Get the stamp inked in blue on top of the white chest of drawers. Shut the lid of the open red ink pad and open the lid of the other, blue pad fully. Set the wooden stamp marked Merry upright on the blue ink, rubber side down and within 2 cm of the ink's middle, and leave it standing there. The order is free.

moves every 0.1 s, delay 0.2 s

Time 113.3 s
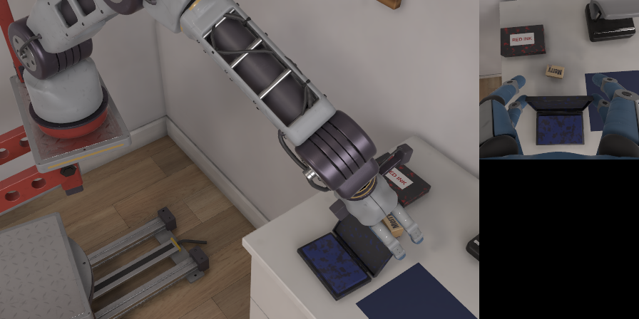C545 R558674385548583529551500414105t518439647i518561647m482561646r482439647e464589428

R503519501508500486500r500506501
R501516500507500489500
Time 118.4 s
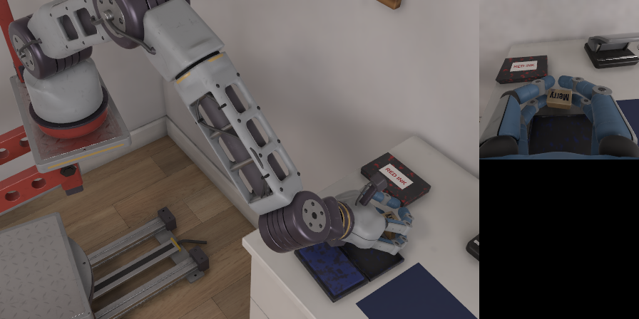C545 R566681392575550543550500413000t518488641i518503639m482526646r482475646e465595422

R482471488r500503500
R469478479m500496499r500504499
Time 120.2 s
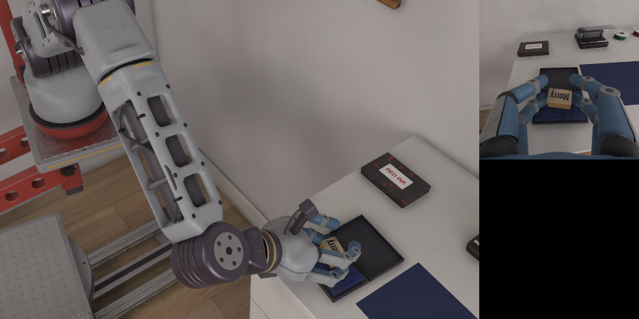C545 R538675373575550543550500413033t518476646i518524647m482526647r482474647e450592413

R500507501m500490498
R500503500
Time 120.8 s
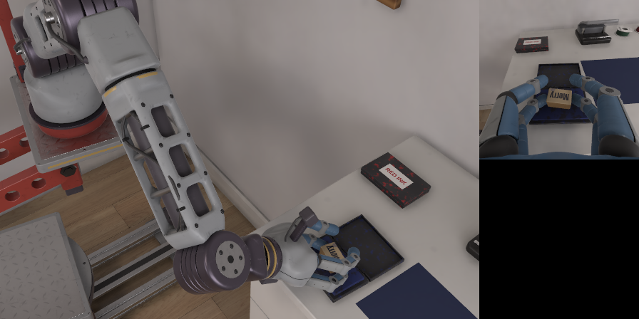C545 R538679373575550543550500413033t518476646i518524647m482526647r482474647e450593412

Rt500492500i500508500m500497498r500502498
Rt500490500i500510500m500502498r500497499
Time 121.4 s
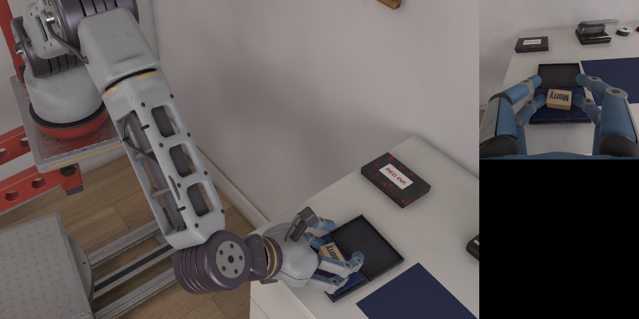C545 R538679373575550543550500413059t518462646i518537647m482532646r482467645e450593412

Ri500502500
R500497500
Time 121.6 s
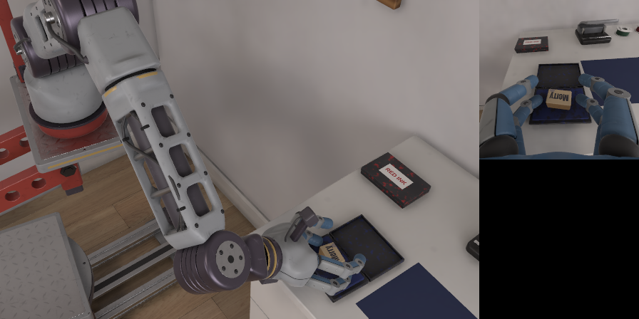C545 R538679373575550543550500413064t518460646i518539647m482538646r482461646e450593412

R500491500
R500480500
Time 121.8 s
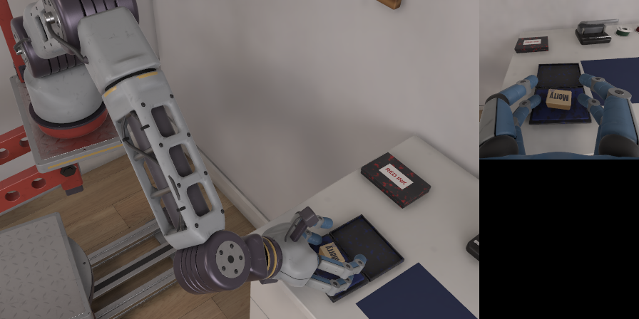C545 R538678373575550543550500413065t518459646i518540647m482540647r482460646e450593412

R500468500
R500460500500499500500
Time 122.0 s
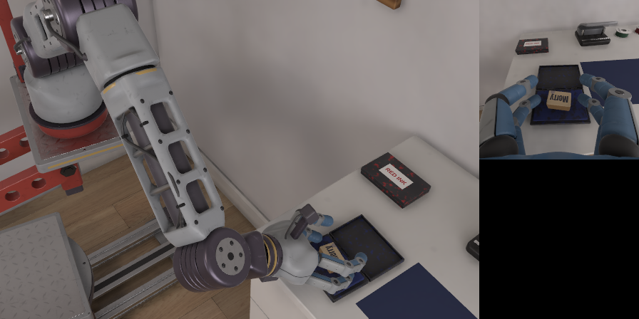C545 R538675373575550543550500413065t518459646i518540647m482540647r482460646e450591413

R500459500
R500464500
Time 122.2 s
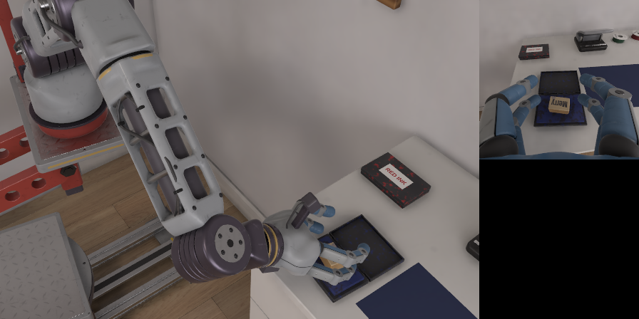C545 R538667373575550543550500413065t518459646i518540647m482540647r482460646e448587416

R500473501
R500485500
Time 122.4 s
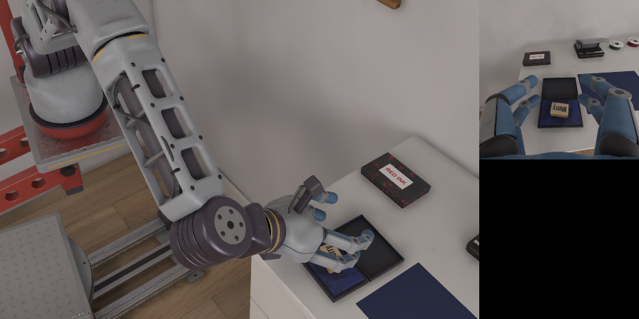C545 R538659373575550543550500414065t518459646i518540647m482540647r482460646e447585418

hold
hold
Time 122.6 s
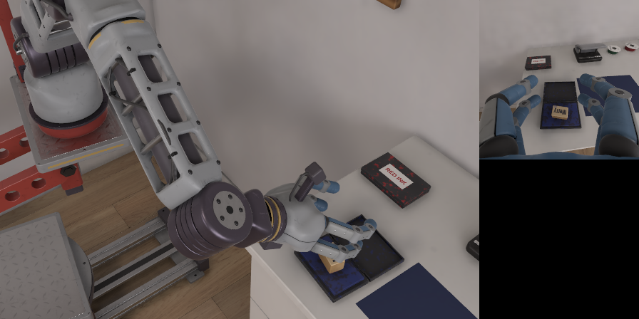C545 R538656373575550543550500414065t518459646i518540647m482540647r482460646e446583419

R500500500
hold
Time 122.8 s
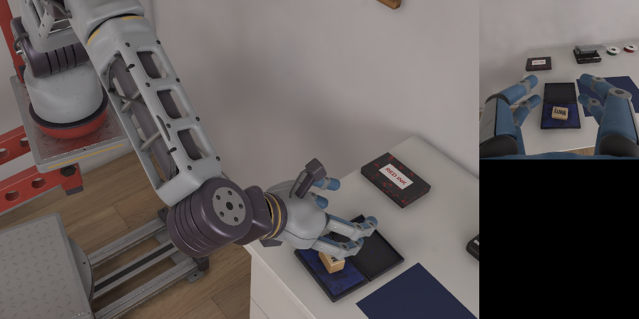C545 R538655373575550543550500414065t518459646i518540647m482540647r482460646e446583419

hold
hold
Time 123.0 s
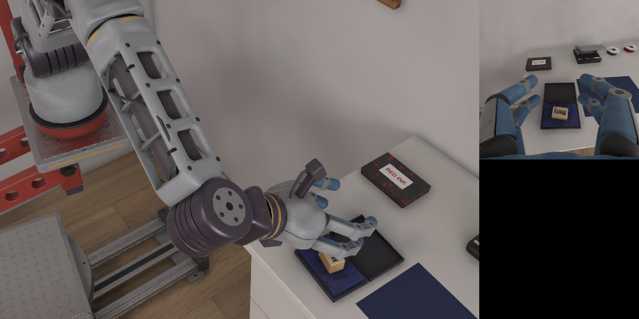C545 R538655373575550544550500414065t518459646i518540647m482540647r482460646e446583419

hold
hold
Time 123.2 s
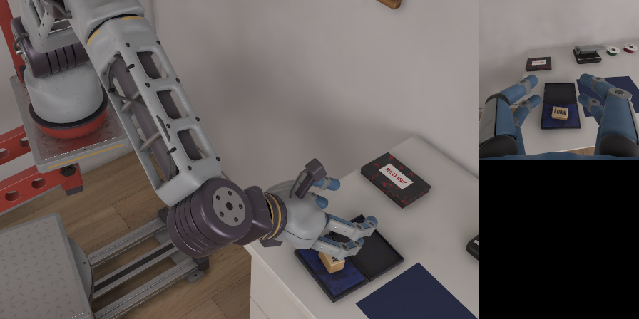C545 R538655373575550544550500414065t518459646i518540647m482540647r482460646e446583419

hold
hold
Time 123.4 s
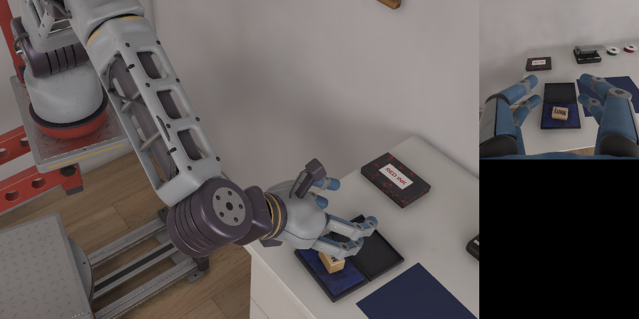C545 R538655373575550544550500414065t518459646i518540647m482540647r482460646e446583419

done
